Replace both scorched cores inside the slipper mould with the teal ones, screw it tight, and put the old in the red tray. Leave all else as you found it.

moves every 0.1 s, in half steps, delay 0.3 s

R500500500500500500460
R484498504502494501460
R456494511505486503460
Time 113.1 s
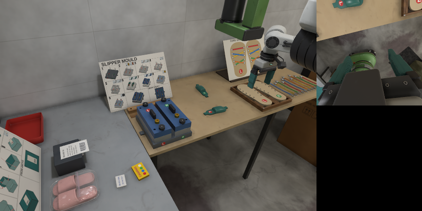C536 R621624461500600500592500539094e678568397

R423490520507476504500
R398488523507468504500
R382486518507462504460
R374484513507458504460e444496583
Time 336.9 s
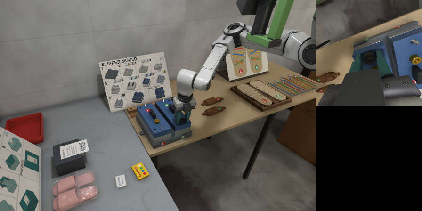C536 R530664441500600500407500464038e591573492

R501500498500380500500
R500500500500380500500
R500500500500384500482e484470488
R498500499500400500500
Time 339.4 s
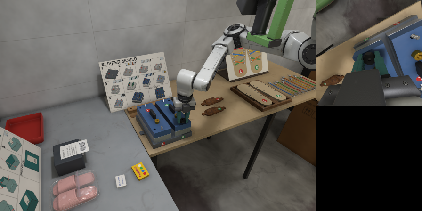C536 R530664441500600500401500486029e592575492

R500500500500620500500e515542498
R500498500500620500500
R500500500500620500500
R500500500500620500500e516542493
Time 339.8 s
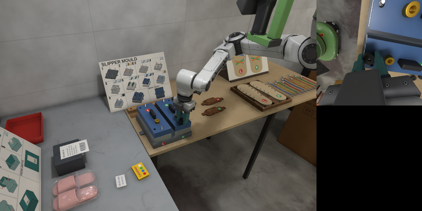C536 R530664441500600500435500576029e596584492

R500500500500620500500
R500500500500620500500
R500500500500620500500e516550484
R500500500500620500500
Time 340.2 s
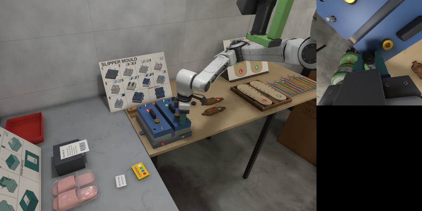C536 R530664441500600500519500598029e599593491

R500500500500620500500e515550479
R500500500500616500510
R500500500500600500509e512542479
R500500500500576500500
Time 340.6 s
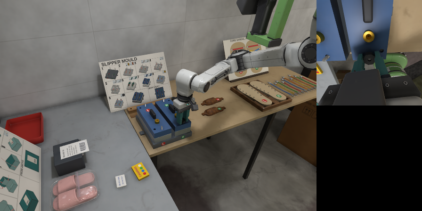C536 R530664441500600500589500546029e602604487

R500498500500542500500
R501500498500514500500
R501500498
hold
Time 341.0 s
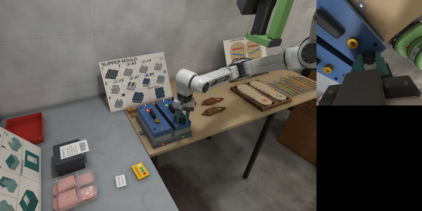C536 R530664441500600500598500482036e605613483

hold
hold
R500500500500450500500e495474516
R500498500500400500500
R500498500500382500500e485446529
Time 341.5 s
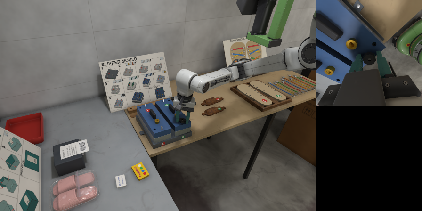C536 R530664441500600500598500480038e605614482

R501500498500380500500
R500498500500380500500e485446521
R500498500500380500500
R501500498498380499500e484448516
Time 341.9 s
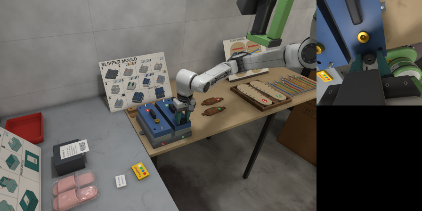C536 R530664441500600500588500547038e603607486

R501500498498380499500
R500498500500380500500e485452510
R500498500500380500500
R500498500500380500500e484452507
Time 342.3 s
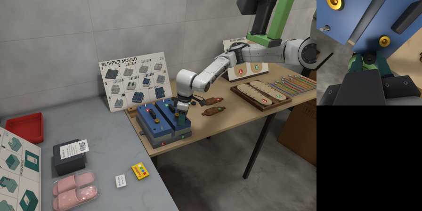C536 R530664440500600500518500598038e599596490

R500500500500380500500
R500498500500380500500e485458502
R500498500500380500500
R500498500500380500500e486456501
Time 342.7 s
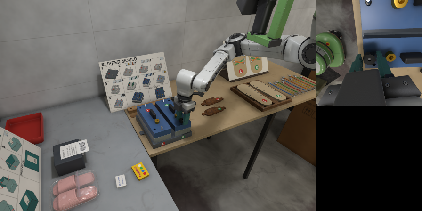C536 R530664441500600500435500576038e596586492

R500500500500380500500
R500498500500380500500
R501500498500380500500e484460495
R500500500500380500500
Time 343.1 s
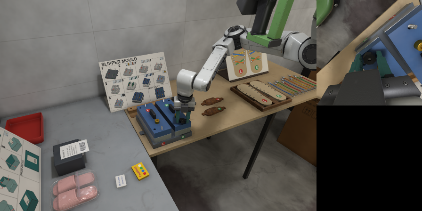C536 R530664441500600500400500496038e593577492

R500498500500380500500
R500498500500380500500e483466493
R500498500500380500500
R500498500500380500500e486466492
